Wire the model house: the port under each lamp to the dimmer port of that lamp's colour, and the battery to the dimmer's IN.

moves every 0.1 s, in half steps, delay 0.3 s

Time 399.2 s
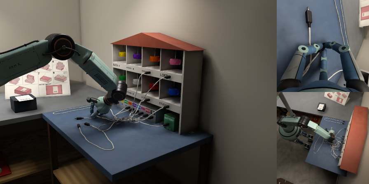C514 R439610564440564548529462588009t500493645i513507646m490513646e421515495

Rm513480489
hold
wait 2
R500486500501502498500
R500468500502506496500
R502448496502520492500
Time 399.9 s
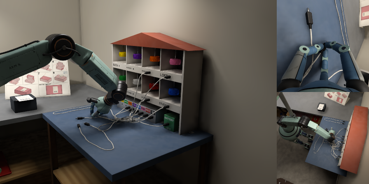C514 R439610565440564548529462588009t500494645i513508646m491514645e421515495

R506434497503540490500
R512418495502562483500
R517412493499576477500
R519410494496582473500
R520420497494580474500
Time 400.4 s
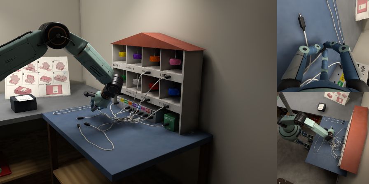C514 R441598565456566561545458579009t500494645i513508646m491514645e412494488

R525428500493578476500
R532432504494576478500
R539436508493574483500
R543438512494576490500
R552440517498576499500
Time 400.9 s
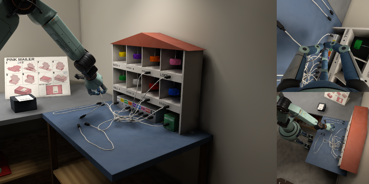C514 R450574564529572563578444528009t500494645i513508646m491514645e387470478

R560436519506574506500
R565434515524560515500
R573432512542548518500
R576436511541534513500
R571446516531522505500
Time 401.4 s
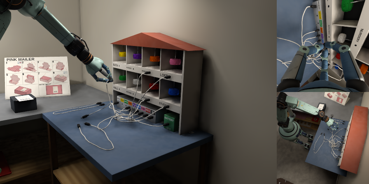C514 R463559566560572535580445477009t500494645i513508646m491514645e383470481

R559468521521512500500
R543490521509506496500
R525498513
hold
R500500500501500498500
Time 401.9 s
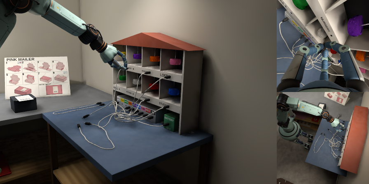C514 R481546570563567540575463445009t500494645i513508646m491514645e389474484

hold
hold
hold
hold
hold
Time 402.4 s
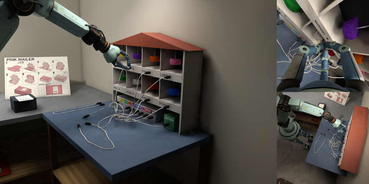C514 R483546571564566540574462444009t500494645i513508646m491514645e389474484

hold
R502502505501500498500
R505506512502500496500
R505506512
R505504507
R507502504500502500500
R508502502
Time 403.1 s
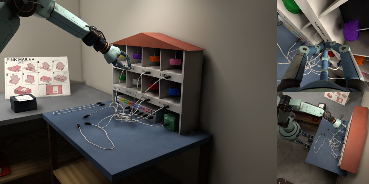C514 R484547573565564541573462444009t500494645i513508646m491514645e390475485

R507502504
R507500504500498500500
R507502504500492500500
R510502503500490500500
R509502505500498500500
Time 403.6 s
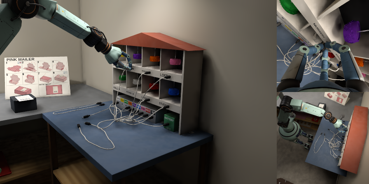C514 R485547574565564541574462444009t500494645i513508646m491513645e391476486

R504500509501508498500
R502500513501516498500
R503500511502518501500
R506500506502504501500
R509502500500488500500
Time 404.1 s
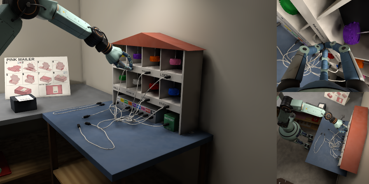C514 R486547575566564539572461442009t500494645i513508646m490513646e392477488

R513502498500480500500
R513502500501480498500
R511502506501494498500
R508502511500510500500
R507502513500510500500
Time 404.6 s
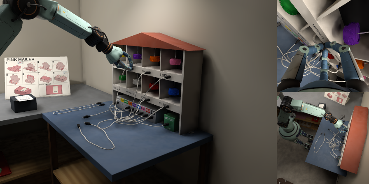C514 R486547574563564544576462447009t500493645i513508646m490512646e392477486

hold
hold
hold
hold
hold
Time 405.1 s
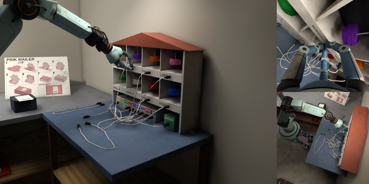C514 R486547575565565540573462444009t500493645i513508646m489512646e392478487

R510504503500484500500
R511506501500470500500
R513504500503472499500
R513500505503480499500
R509502509500496500500
R505502512500510500500
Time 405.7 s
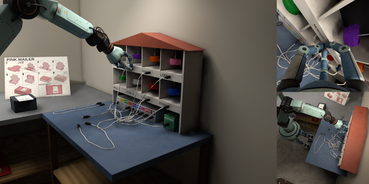C514 R487547574559565548580462454010t500493646i513508646m489511646e393477485

R502500513501516498500
R505500512501516498500
R507502508500502500500
R508502507500488500500
R509502505501482498500
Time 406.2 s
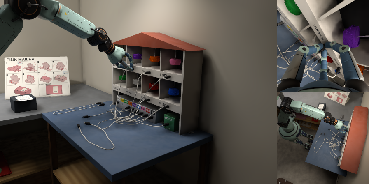C514 R487547575561565546578462451010t500493646i513508646m489511646e393478486

R511502506503484499500
R510502507502496501500
R508502511501510498500
R508502515501516498500
R508502515501516498500
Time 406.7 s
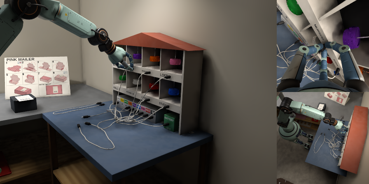C514 R488547575556565551582462457010t500492646i513508646m488511645e394477485

R509502514500502500500i502501501
R510502510500490500500i503502502
R511502508503490499500i505502502
R510502510i507503503
Ri509504503
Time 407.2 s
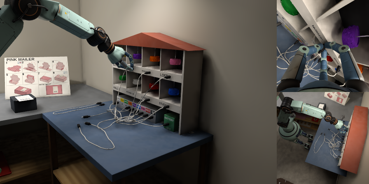C514 R488547575560565547579462452009t500493646i511507646m488511646e394478486

Ri510504504
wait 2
R509502509t500507496i501500500m509491495
R506502506t500501500i500500499m501500500
R504502505t500498500i502501500m498501500
R503502504t500496500i504503501m497502500
R500502500t500490500i508504502m494501500
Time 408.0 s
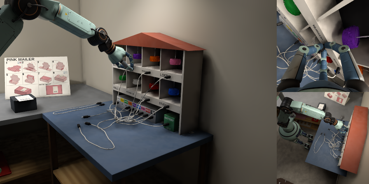C514 R488547575559564549580462453010t500492646i511507645m487511646e394478486

Rt500490500i510506502m493500500
Rt500493500i511506502m496499500
Rt500498500i511506503m501498500
Ri511506504m503498501
Ri512507505
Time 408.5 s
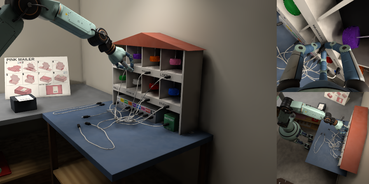C514 R488547575559564549580462453022t500482646i513508644m481512646e394477485

R500498500i506503504m502498500
R492496493t500506498i498499500m507495496
R483494486497500501500t500513494i487493493m516490490
R471490478495498502500t500518491i478488486m521487486
R461482472489494499500t500494503i504502503m495502503
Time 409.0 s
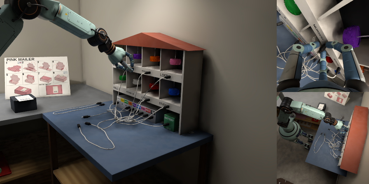C514 R487547574559564549580462453022t500482646i517510646m484510646e393476485

R442478469476484489500m489506507
R429482468461474479500i510506506m490506506
R423496474453468474500
R425516482449466472500t500499500
R438534489461456472500
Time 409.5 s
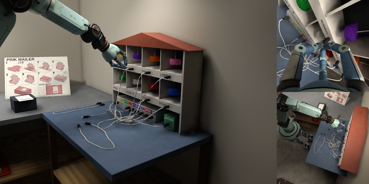C514 R476543568559567545581452466017t500483646i514508646m486508646e384469478

R447544492475444475500
R453548490485438481500
R459550492491436486500
R464550494497436494500
R467548494501436503500
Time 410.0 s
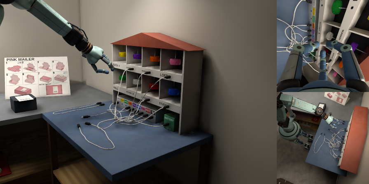C514 R459550564558567547567429519022t500481647i517509647m483510647e378464472

R468550492501432512500
R471550491502426517500
R474552493499420522500
R477554492496418525500
R479556489489414524500
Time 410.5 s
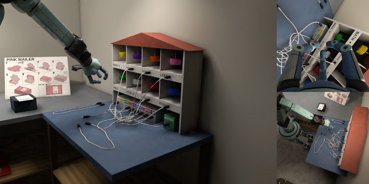C514 R447564562514566574541429557022t500481647i517509647m483510647e386468473

R477558488486410522500
R475564487477406522500
R470572484469404520500
R461578479465412515500
R452584474463424514500
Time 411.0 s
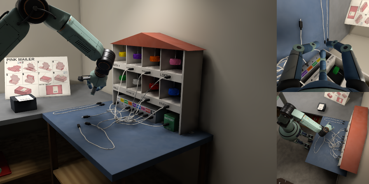C514 R439577558451569553502440580022t500481647i517509647m483510647e411491486

R468574487471452512500
R495560504483480511500
R507538508492496507500
hold
hold
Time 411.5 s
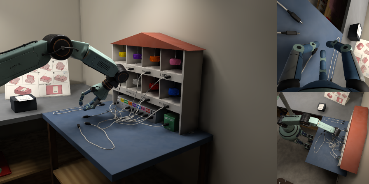C514 R430597552425566491456461581022t500481647i517509647m483510647e418523504

R499500502
hold
hold
hold
R504506522501496498500
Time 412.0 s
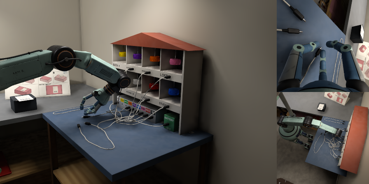C514 R430600552424564489456462581022t500481647i517509647m483510647e419527505

R507514542501492494500
R502528538500492496500
R500534521501494498500
R499534506501498498500
R497526501
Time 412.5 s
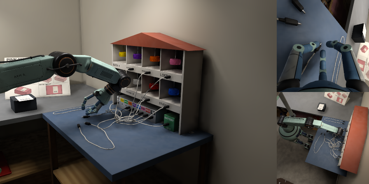C514 R431604559426566486452463579022t500481647i517509647m483510647e418538508

R498516499
hold
hold
hold
Rt500497502m499498500
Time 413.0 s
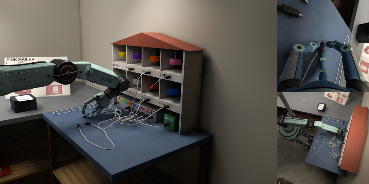C514 R431609559427567486451463579021t500483646i517509647m484511647e418542509

hold
Rt500496502
hold
Rm499498499
R498504504t500495502
R497500505
R497504505t500495502m499501500
R497508501m500501501
Rm500501501
hold
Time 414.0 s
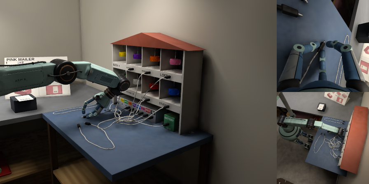C514 R431608560427567486450463579022t500480647i517509647m483508646e417542510

hold
Rt500503501i496498500m505498500
Rt500504500
Rt500505500i496498500m505498500
Ri496497500
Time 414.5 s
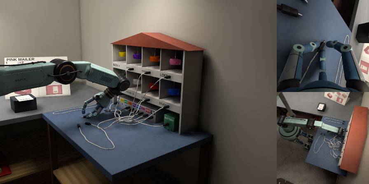C514 R431608559427567486450463579021t500482646i516509647m484509647e417542509

R499504502t500499501i496497500m500499500
Ri495497500m500499499
Rt500498500i495498500
Ri495498500
Ri495497500
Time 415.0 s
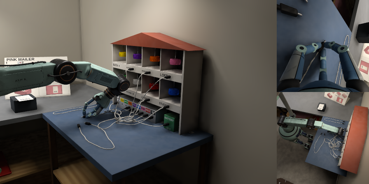C514 R431609560427567486451463579011t500486646i509505647m487509647e417542510

Rt500503499i496498497m505496497
Rt500507497i493496494m510494495
Rt500508497i492495494m510494495
Ri491495494m510493495
Rt500508496m510493494
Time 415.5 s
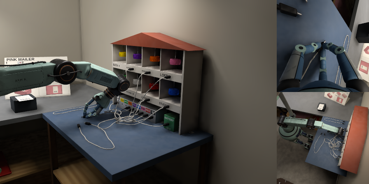C514 R431609560427567486451463579007t500487646i506503646m488508646e417542510

Ri491494494m511492494
hold
hold
hold
hold
Rt500509496i492495495m510491493
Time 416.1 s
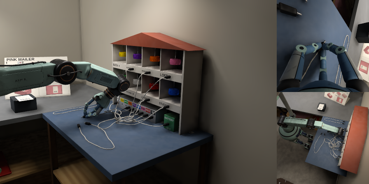C514 R431609560427567486451462578005t500487646i505503645m489508646e417542510

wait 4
Rt500507498i503502500m506495497
hold
hold
Rt500505498i503501500
Ri504502501
Ri504502501
hold
hold
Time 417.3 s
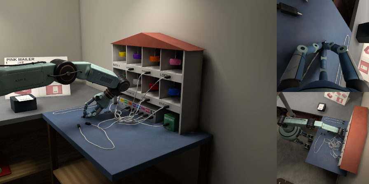C514 R431609560427567486451463579008t500489646i509505645m489510647e417542510

hold
R500504500i501501501
Rm506494497
R499506502
hold
R499504502
Rm506494497
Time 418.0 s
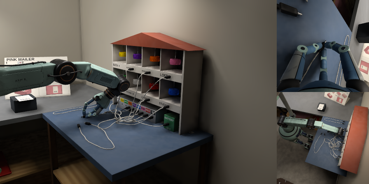C514 R431609560427567486451463579011t500489646i512507646m489510647e417542510

Rt500510497i501500500m507492497
Rt500518491m516486488
hold
Rt500515492m515484487
Rm513482488
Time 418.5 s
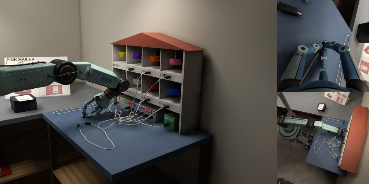C514 R431609560427567486451463579010t500492646i513507647m490512647e417542510

Rt500513493
Rm512481489
hold
hold
hold
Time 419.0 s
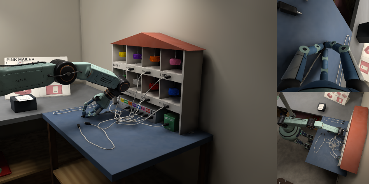C514 R431610560427567486451463579009t500493645i513507647m492514646e417542510

R497486494500508500500
R493472487500520500500
R494462485500540500500
R496460486500558500500
R503462490500568500500
R506468497502570501500
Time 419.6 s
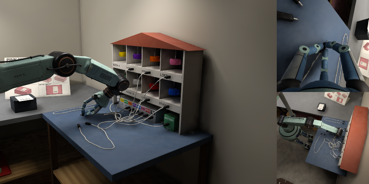C514 R429604558426567502469463588009t500493646i513507647m492514646e418527505

R509474500502568501500
R512476504500568500500
R513480505502568501500
R513482505502568501500
R515484506504568502500
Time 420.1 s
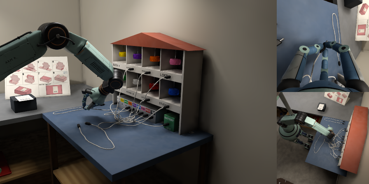C514 R432596560442566548529462588009t500493646i513507647m492514646e415500491

R514486508505568503500
R514488508508568502500
R516488509508568502500
R516488509511568501500
R514488508511566501500
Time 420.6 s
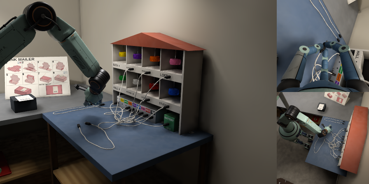C514 R437592562477563574573461556009t500493646i513507647m492514646e406485484

R514490508510562499500
R515490510510560499500
R517490511508560498500
R517490511506558497500
R518488512503556499500
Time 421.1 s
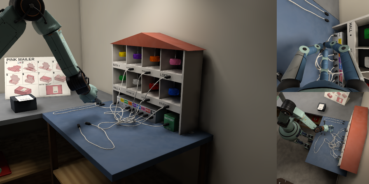C514 R442589564524556579591459502009t500493646i513507647m492514646e396478484

R521486516499554502500
R523486517495552504500
R526484519494550506500
R532480522494546506500
R536480522493542508500
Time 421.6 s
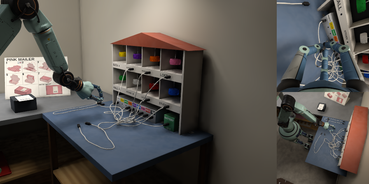C514 R449586567561558554579459454009t500493646i513507647m492514646e388477490

R537482520494526511500
R536482517494510511500
R525486509496502507500
hold
hold
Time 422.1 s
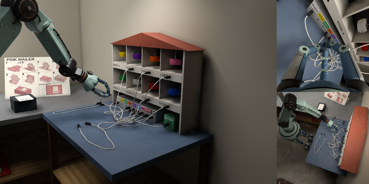C514 R458582571567565535569462438009t500493646i513507647m492514646e387479494

hold
hold
R518500510502500496500
R535498519503500495500
R547498523505500491500
R548496521506500489500
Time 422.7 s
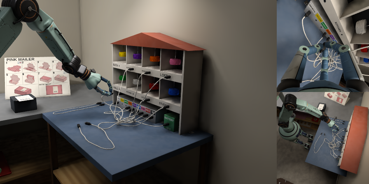C514 R460581572567565535569462438009t500493646i513507647m492514646e388480495

R549496515506500489500
R551496507
R552498492500500500500
R549500477496500507500
R541502474494500511500
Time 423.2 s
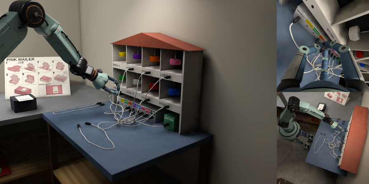C514 R473580577572559537566460437009t500493646i513507647m492514646e393486498

R536500481494498511500
R521500491496498507500
R506500497
hold
hold
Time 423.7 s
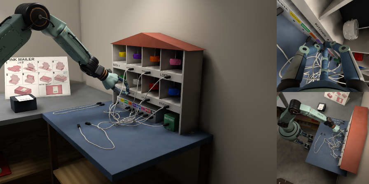C514 R483581572567565535569462439009t500493646i513507647m492514646e398487496

hold
R504502502
R504506505500496500500
R504506505
R507504504
R507502504
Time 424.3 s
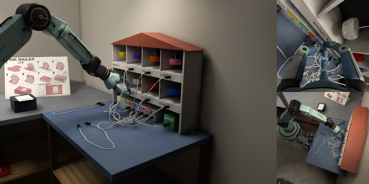C514 R484581572566566535570462439009t500493646i513507647m492514646e398488496

R507502504
R507500504
R507500504
R508500502501494498500
R508502502501490498500
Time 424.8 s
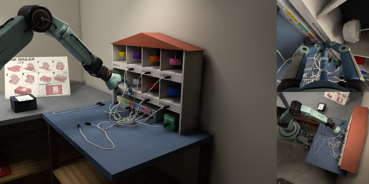C514 R485582573566566536571462440009t500493646i513507647m492514646e399489496

R507500504500498500500
R507500508502508501500
R505500512500516500500
R505502512500516500500
R505502507500504500500
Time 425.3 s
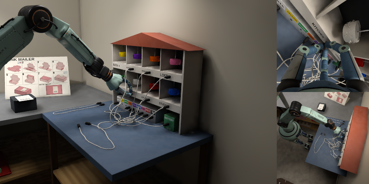C514 R486582573565566538572462441009t500493646i513507647m491513646e400489496

R509502500501488498500
R514500496501480498500
R515500497500482500500
R512500504500496500500
R508502511501510498500
